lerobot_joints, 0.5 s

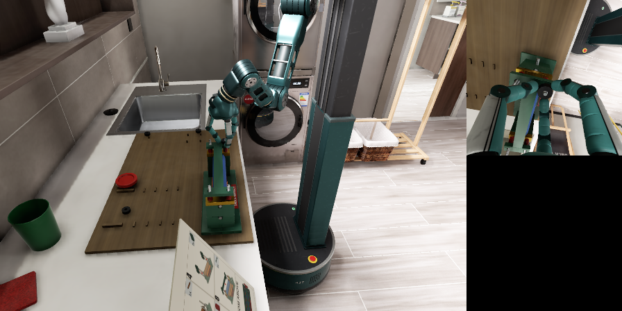R joints -53 21 112 -40 -111 -132, 373 277 177, 0 1 -100, -96 29 0, 29, tips 0 -21 151, 20 11 152, -21 12 153. Torso joints 835. Base. Camera 410 1110 672, -6 -83 -56, -100 9 -2
{"j1.pos": -52.8, "j2.pos": 21.0, "j3.pos": 111.7, "j4.pos": -40.0, "j5.pos": -110.6, "j6.pos": -132.0, "grip.pos": 20, "thumb_x.pos": 0.0, "thumb_y.pos": -20.8, "thumb_z.pos": 151.4, "index_x.pos": 19.7, "index_y.pos": 11.4, "index_z.pos": 151.9, "middle_x.pos": -21.3, "middle_y.pos": 12.3, "middle_z.pos": 152.8, "t1.pos": 835.0, "forward.pos": 0.0, "left.pos": 0.0, "turn_left.pos": 0.0}

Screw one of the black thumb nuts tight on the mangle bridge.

{"j1.pos": -47.1, "j2.pos": 15.9, "j3.pos": 119.8, "j4.pos": -14.3, "j5.pos": -97.4, "j6.pos": -164.5, "grip.pos": 21, "thumb_x.pos": 0.0, "thumb_y.pos": -23.4, "thumb_z.pos": 151.9, "index_x.pos": 19.9, "index_y.pos": 11.9, "index_z.pos": 151.8, "middle_x.pos": -20.9, "middle_y.pos": 12.4, "middle_z.pos": 152.3, "t1.pos": 834.9, "forward.pos": 0.1, "left.pos": 0.0, "turn_left.pos": 0.0}
